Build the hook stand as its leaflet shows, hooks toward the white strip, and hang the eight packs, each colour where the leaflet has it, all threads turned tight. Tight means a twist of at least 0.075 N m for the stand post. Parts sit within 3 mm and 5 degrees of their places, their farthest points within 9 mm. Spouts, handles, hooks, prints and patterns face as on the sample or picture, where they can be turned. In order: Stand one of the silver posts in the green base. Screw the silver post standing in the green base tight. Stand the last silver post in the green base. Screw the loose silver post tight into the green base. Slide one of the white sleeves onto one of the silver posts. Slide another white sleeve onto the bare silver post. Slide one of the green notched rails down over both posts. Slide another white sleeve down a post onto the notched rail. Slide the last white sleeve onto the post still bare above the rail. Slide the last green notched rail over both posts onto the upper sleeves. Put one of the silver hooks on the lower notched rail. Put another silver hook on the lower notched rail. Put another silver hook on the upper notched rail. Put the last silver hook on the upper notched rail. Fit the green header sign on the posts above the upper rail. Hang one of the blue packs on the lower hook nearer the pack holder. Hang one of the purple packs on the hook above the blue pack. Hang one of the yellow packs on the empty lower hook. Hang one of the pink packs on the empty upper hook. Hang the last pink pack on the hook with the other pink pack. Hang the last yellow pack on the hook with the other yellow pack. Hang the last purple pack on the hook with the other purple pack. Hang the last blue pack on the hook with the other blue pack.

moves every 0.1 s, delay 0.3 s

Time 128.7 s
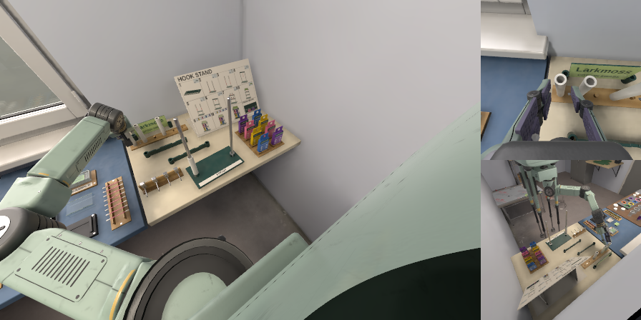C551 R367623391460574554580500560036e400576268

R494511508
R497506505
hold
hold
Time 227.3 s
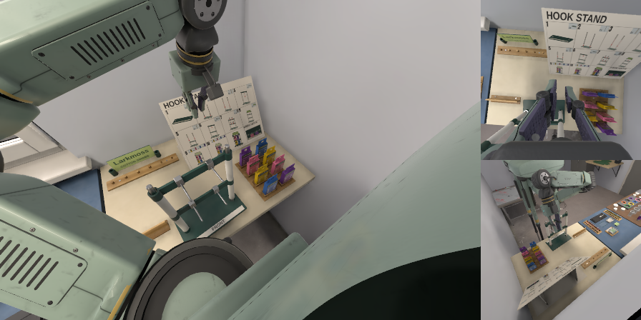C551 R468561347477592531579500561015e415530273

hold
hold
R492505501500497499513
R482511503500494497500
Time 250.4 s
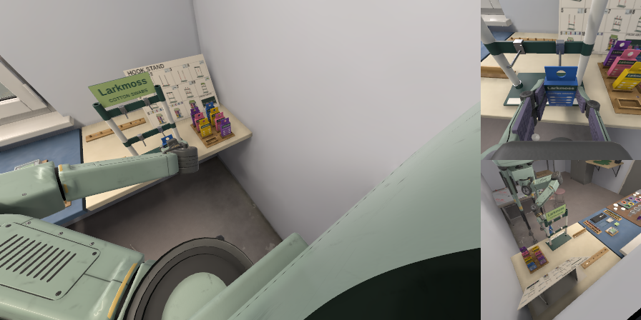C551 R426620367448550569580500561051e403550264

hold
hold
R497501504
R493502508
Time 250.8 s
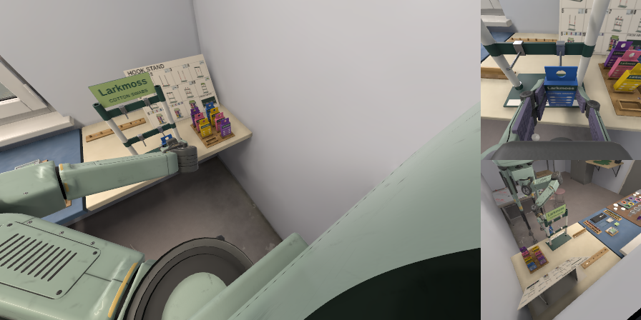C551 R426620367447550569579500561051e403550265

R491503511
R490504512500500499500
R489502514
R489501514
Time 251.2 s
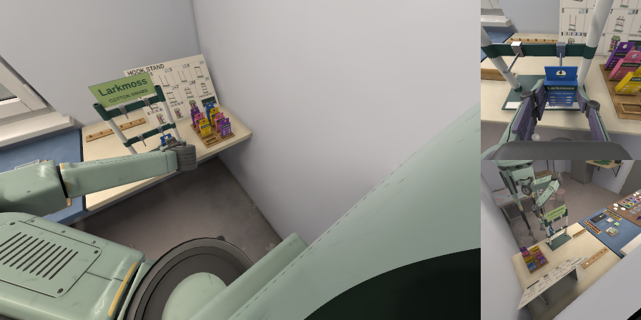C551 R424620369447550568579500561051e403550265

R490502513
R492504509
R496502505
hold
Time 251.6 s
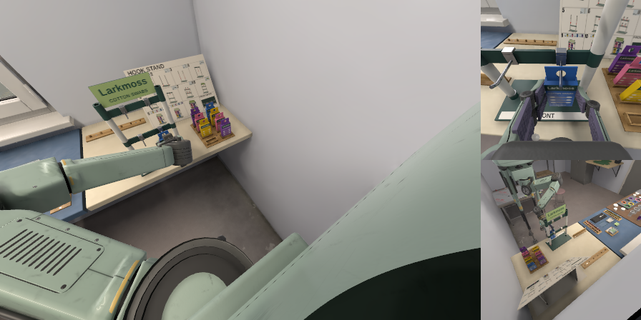C551 R419621375448551568579500561051e403551267

hold
R500500500
R500500500500500500506
hold
hold
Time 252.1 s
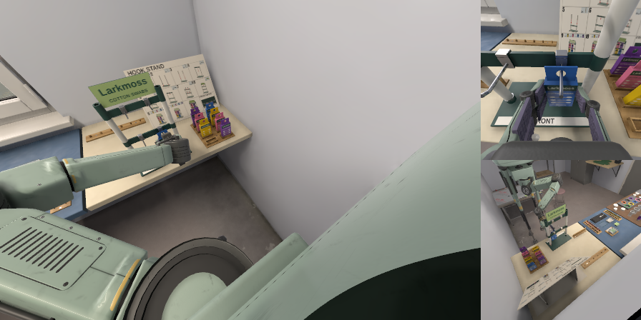C551 R418622377448551568579500561051e403552268

hold
hold
hold
R506499493
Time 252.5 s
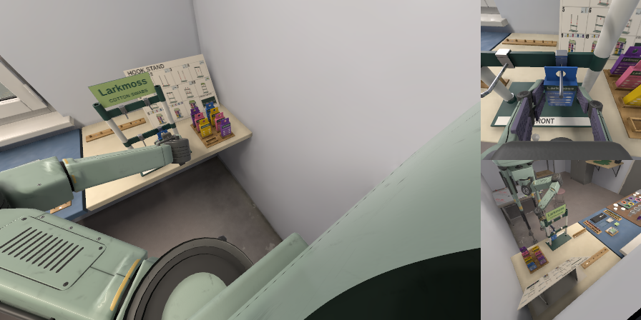C551 R418622377448551568579500561057e403552268

R512498485501500500506
R515498483
R517499488
R525501498
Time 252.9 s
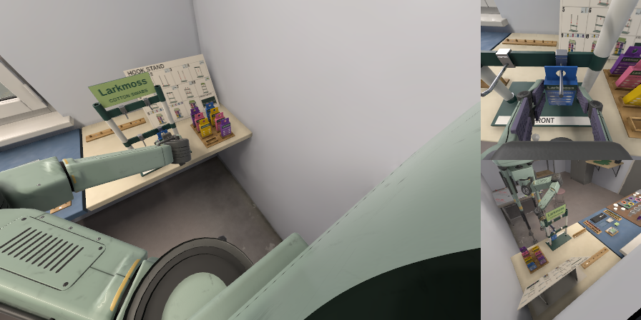C551 R419622376448551568579499561057e403552268

R534502508499501500500
R542502516
R547501521500501501500
R550502524500502501500
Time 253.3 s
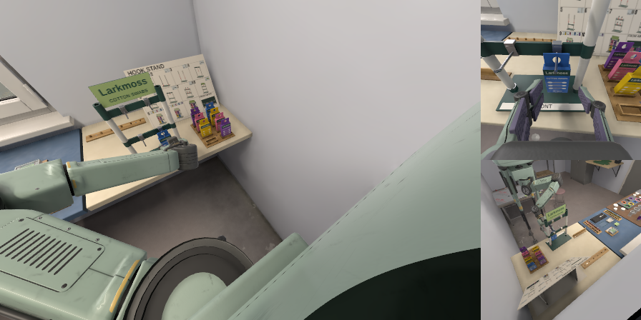C551 R427622371448550569579499561063e404552269

R549502525
R548501526500501500500
R549501527500502500500
R547502526e530514540
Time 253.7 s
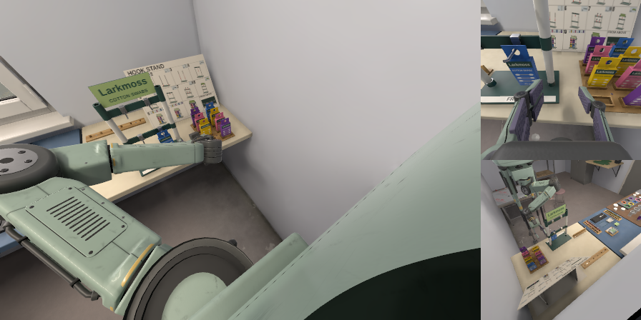C551 R446622379449550570581500559063e410556288

R548502526500502500500
R546503525
R543503523500502500500
R533504518
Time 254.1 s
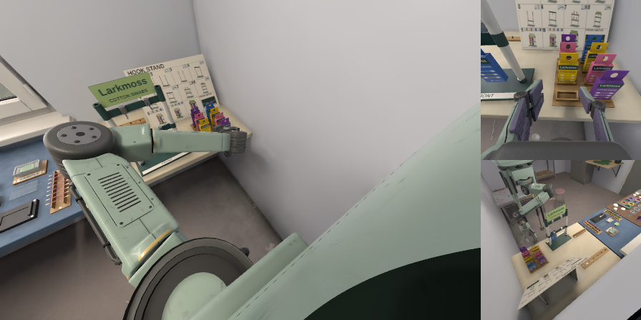C551 R466623391450550571582500558063e423560307

R522504514
R511504509
R502503506
R498502503501501499500
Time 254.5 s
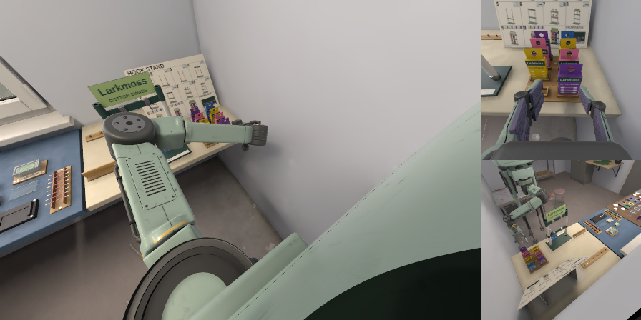C551 R484624400451550571583501556063e436564320

hold
hold
hold
hold
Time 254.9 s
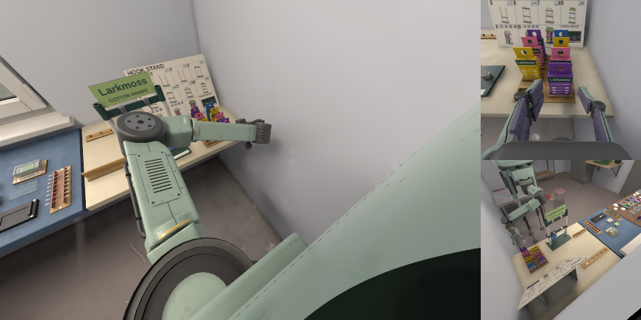C551 R486626403452550572583500556063e439565322

R497503504
R493507508500500501497
R491510512
R490511514
R492509512
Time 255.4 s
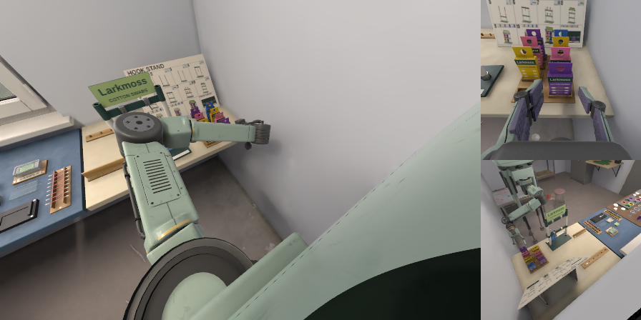C551 R486626404452550572583499555063e439565322

R493507509
R497504505
hold
R500500500
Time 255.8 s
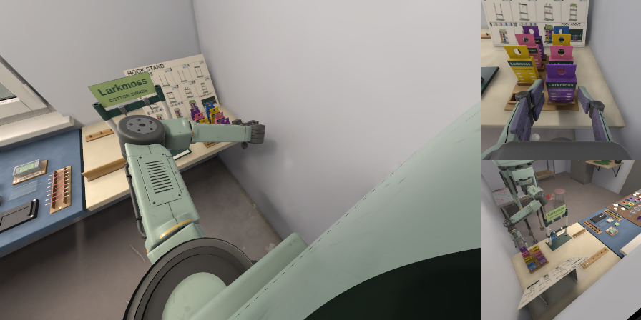C551 R482630409452550572583500556060e439568322

R500500500500500500489
hold
R500500500
hold
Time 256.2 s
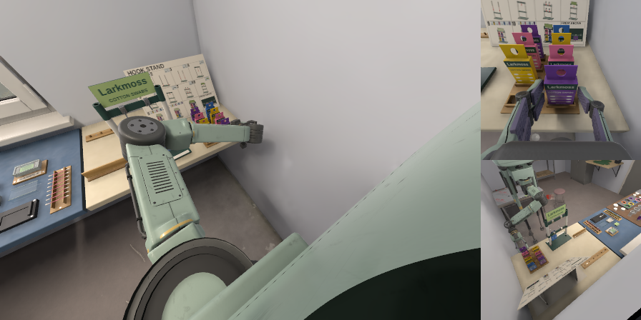C551 R481631410452550572583500555060e439568322

hold
hold
R500491500
R499482499e497492497
R493478494e489489491
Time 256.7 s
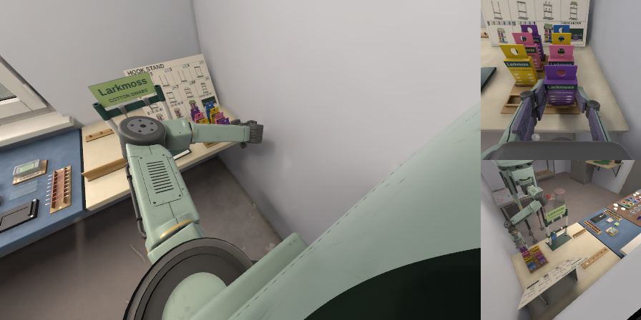C551 R481631410452550572583500555051e439568322

R486479489
R476477482500499500500
R469473476
R465472471500499500500
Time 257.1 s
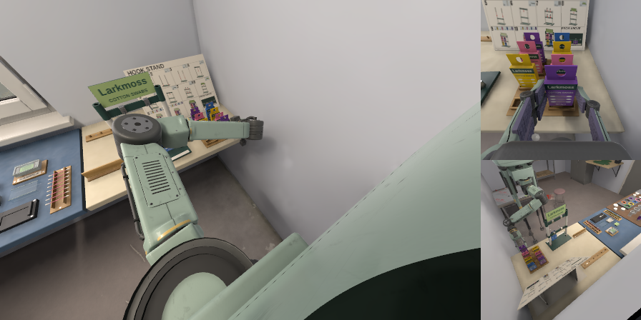C551 R480625409452550572583500555051e437565320

R464473470500499500500
R463474470500498501500e471481460
R462474470
R462474469500498500500
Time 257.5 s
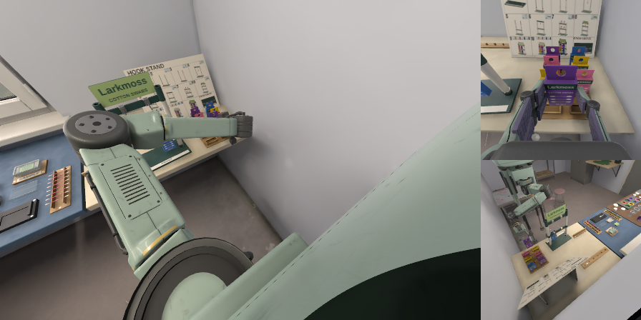C551 R468614400451550572583500556051e426556309

R463475469e478484451
R463476468500498500500e475500449
R462476468500498500500e477504446
R463477469500498500500e484498446
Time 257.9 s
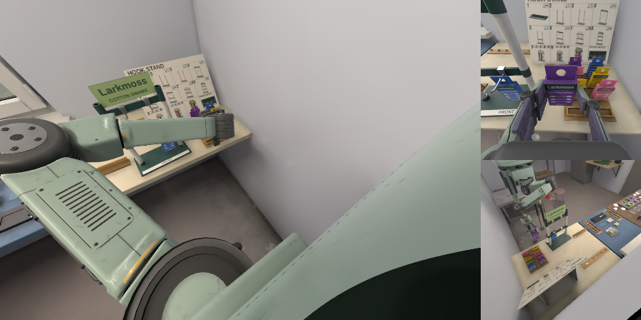C551 R452603386450550571582500558051e414548290

R464477471500498500500e490492447
R471483478
R477488486
R487494495500499500500
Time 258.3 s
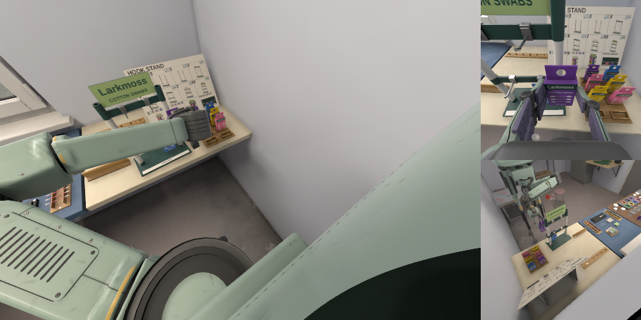C551 R436593373448550570580500560051e405546267

R493497502
hold
hold
hold
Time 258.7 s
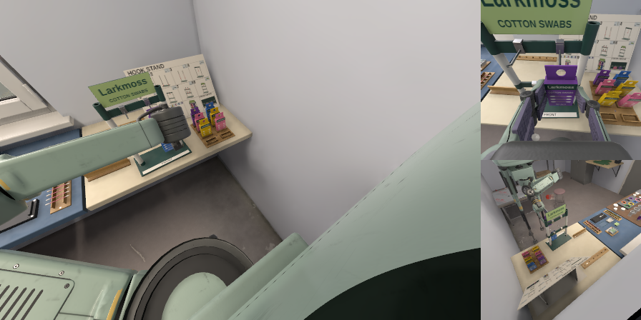C551 R427588366448550569580500560051e403545253

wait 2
R496502504
R493503508499500501500
R491504511
R491503513500500500500
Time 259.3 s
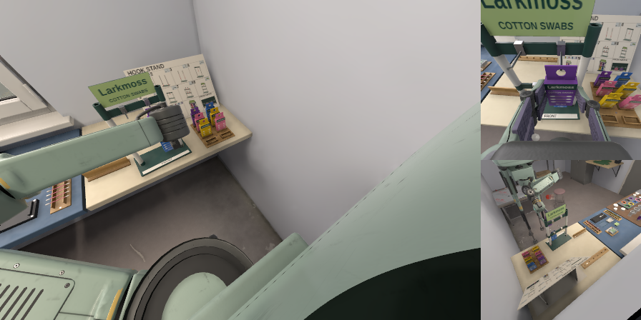C551 R426588367447550569579500561051e403545254

R490502514
R489501514
R490502512
R492503510
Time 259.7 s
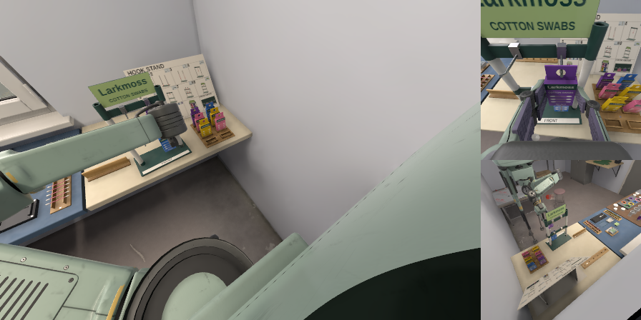C551 R422589371447550568579501561051e403546256

R496503506
hold
hold
R500500499500500500506
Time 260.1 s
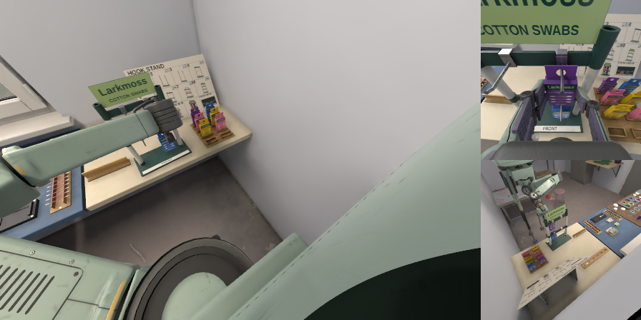C551 R418590376447550568579500561051e403547259

hold
hold
hold
hold
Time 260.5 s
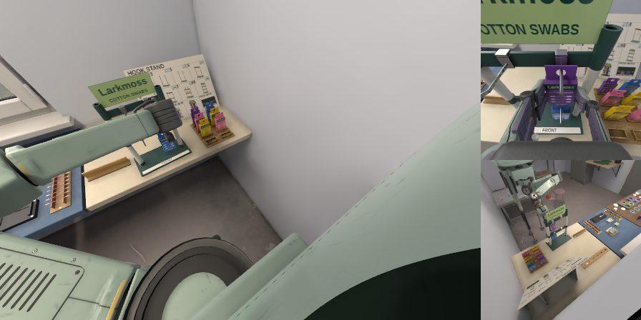C551 R418590377447550568579500561052e403547259

hold
R506499493
R512498486500500500506
R515499484
R515502488
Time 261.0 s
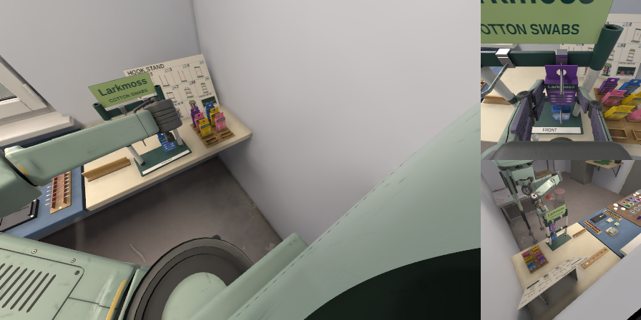C551 R418590377447550568579500561057e403547259

R519511498
R524519508500501500500e501510526
R531527518500502500500e503515539
R535530523499502500500e507517548
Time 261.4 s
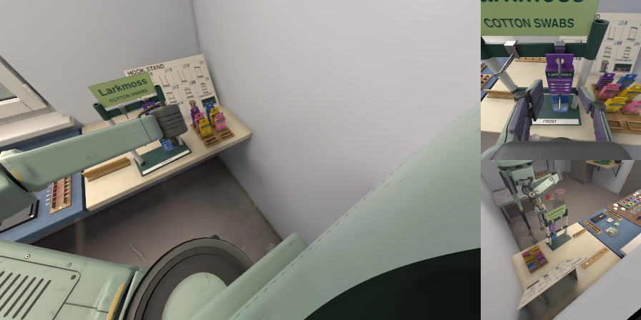C551 R424590371447550569579500561063e403546257

R536531527499502499500
R535532529500502499500
R533532530
R533532531500502500500
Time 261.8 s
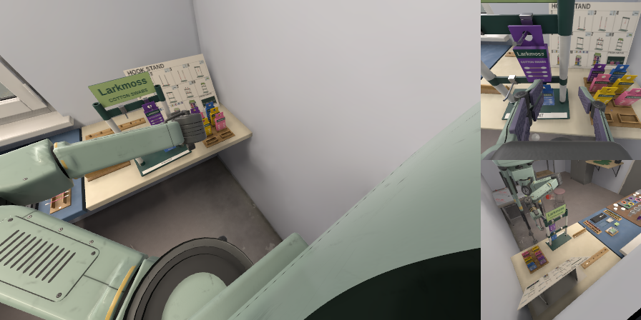C551 R436600377448550569581501559063e405551272

R530530530500502500500
R529529530500503500500
R523524525
R516519518
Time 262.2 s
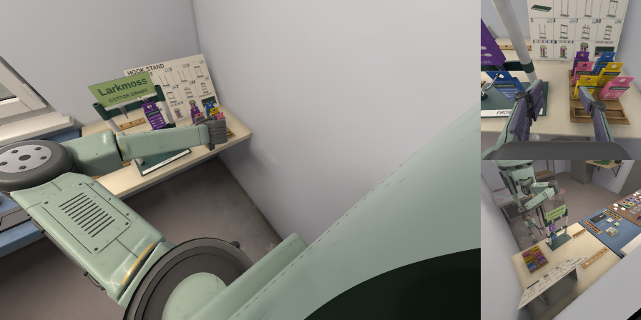C551 R450613390450550571582500558063e412559292

R507512511e507513510
R500505507501501500500
hold
R499500501
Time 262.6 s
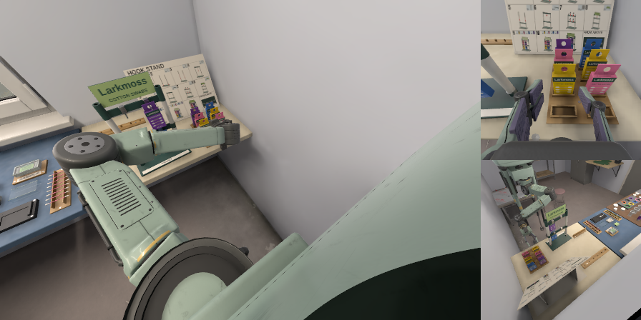C551 R460624401452550572583501556063e420566306

R500500500
hold
hold
R497503504
R494507509500500499497
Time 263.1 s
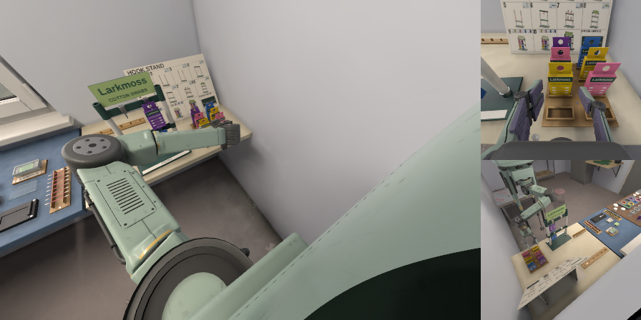C551 R460625403452550572584500555063e420568306

R491510513
R491510514
R491509513
R493507510
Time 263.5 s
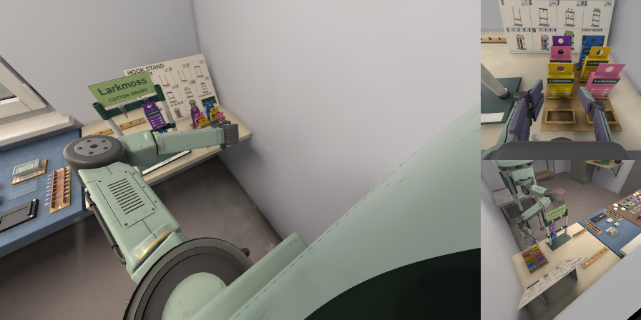C551 R458627405453550572583499555062e420569306

R496504505
hold
hold
R500500500500500500489
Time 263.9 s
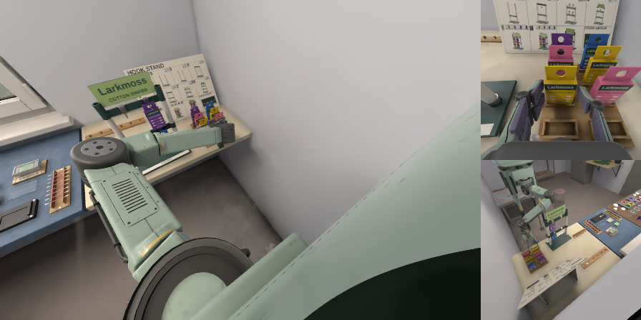C551 R455631410453550572583499555060e421571307

hold
hold
hold
hold
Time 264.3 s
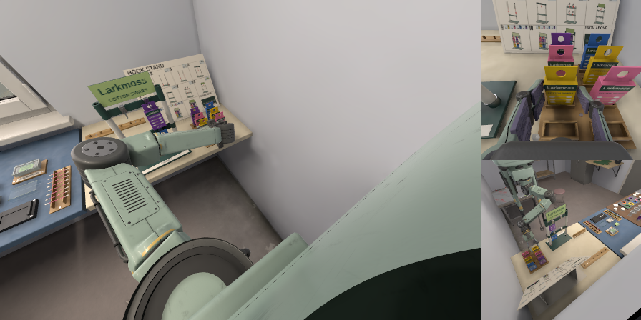C551 R455631410453550572584499555057e421572307

hold
R500491500
R500483499
R497480494
R492485487500499501500
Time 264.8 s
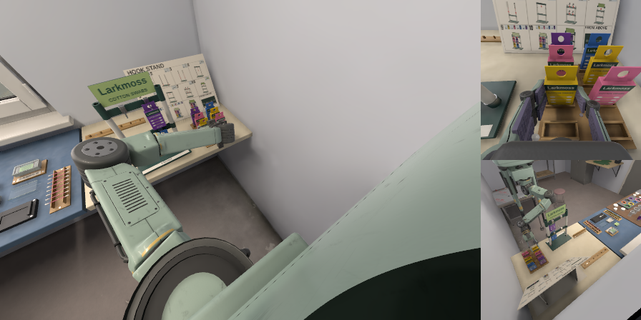C551 R455631410453550572584499555051e421572307

R485490476
R480494465501499500500
R476497458501498500500
R475498455e476494460
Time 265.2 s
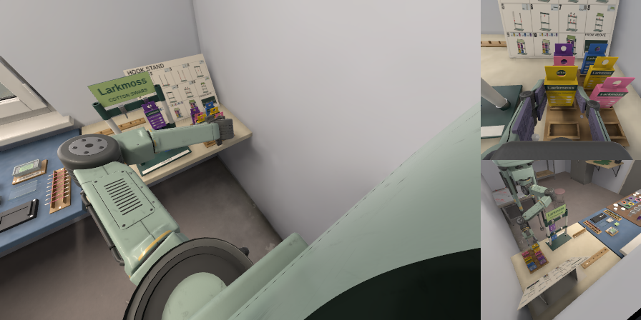C551 R454624408452550572583500555051e419567305

R475498455e478495458
R473497454500498501500
R472496457
R469497457500498500500
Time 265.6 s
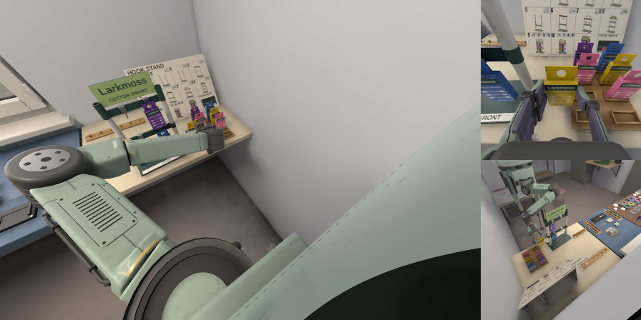C551 R444622391451549572582499557051e410563290

R466497459499498499500
R465497462499498500500
R463498465499498500500
R463498469
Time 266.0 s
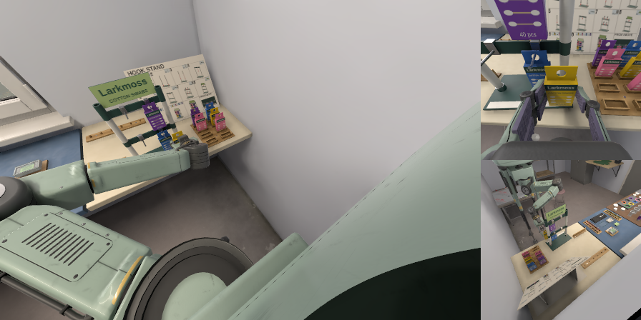C551 R432621372449549571581500558051e402560270

R468499478
R477500487499499500500
R486501496
R493500502
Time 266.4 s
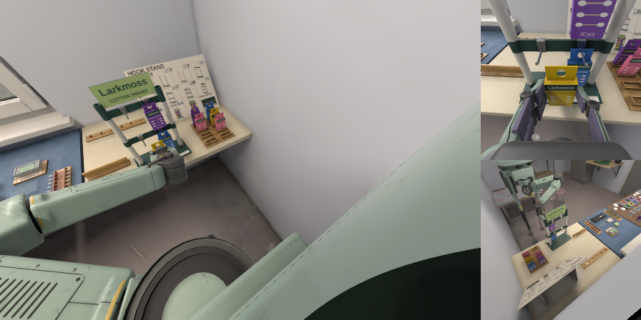C551 R417620357448550569580500560051e400555247

hold
hold
hold
hold
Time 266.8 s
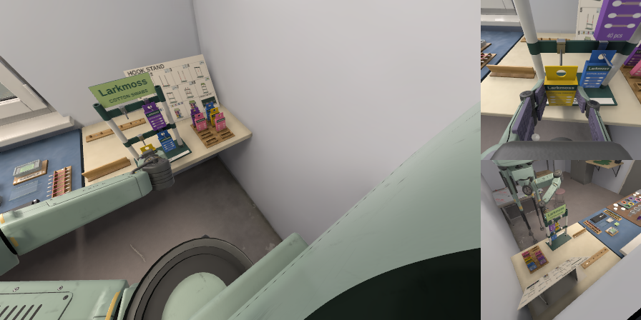C551 R410621354447550568579500561051e401553241

hold
R497501505501500499500
R493501509501501498500
R491503511
R491503512
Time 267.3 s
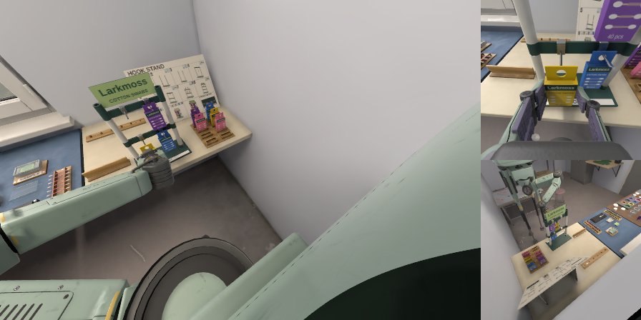C551 R410620355447550568579500561051e401553241

R490503514
R488501515
R489502513
R492503510
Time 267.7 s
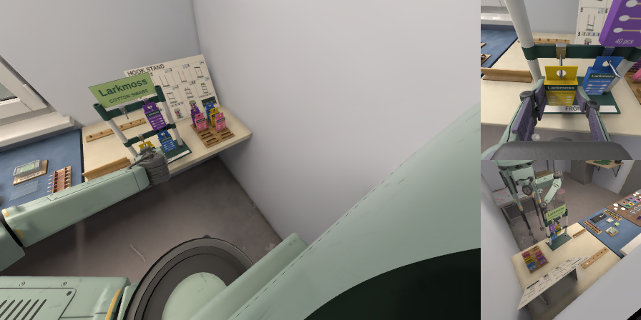C551 R406622360449551569580499560051e400554243

R496502506
hold
hold
hold
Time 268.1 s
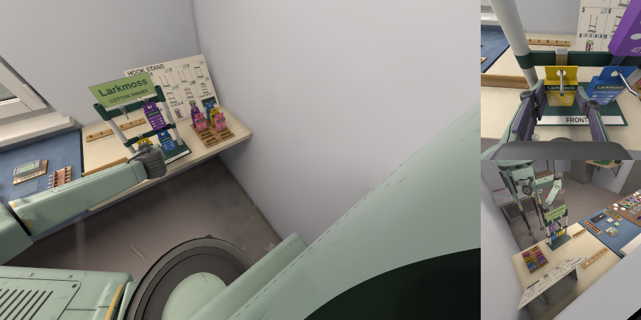C551 R402623365449551569580499560051e400556246

R500500500500500500506
hold
hold
hold
hold
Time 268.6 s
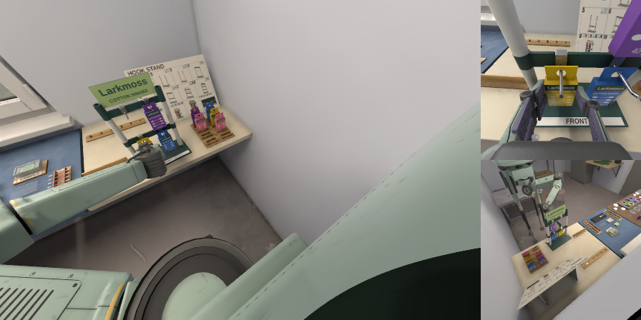C551 R402623365449551569580499560052e400556247

hold
R505499492
R511499485
R514498484
R516499488500500500506
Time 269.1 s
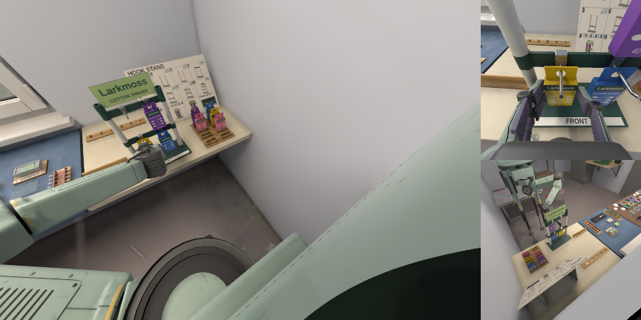C551 R402623365449551569580499560057e400556247

R522501498
R529502510
R537503520500501500500
R543503526
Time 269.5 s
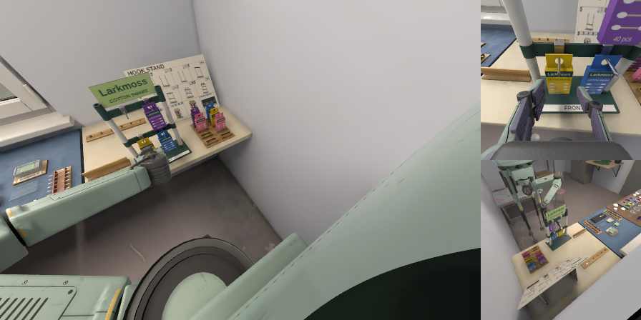C551 R409622359449551569580499560059e400555243

R544501529
R544500531500501501500
R543500531
R542499532500501500500
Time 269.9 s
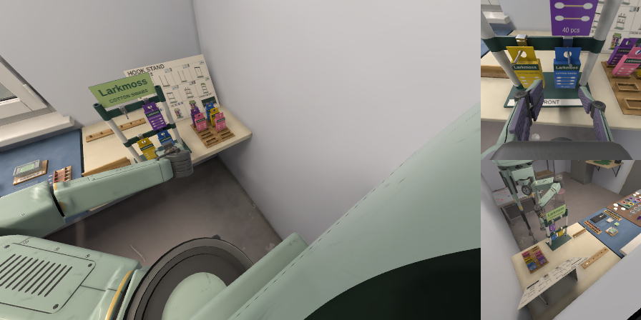C551 R425623368450551570581499559063e400559258

R541499532500501500500e519512548
R542499533
R542499534500501500500
R541499534500502500500
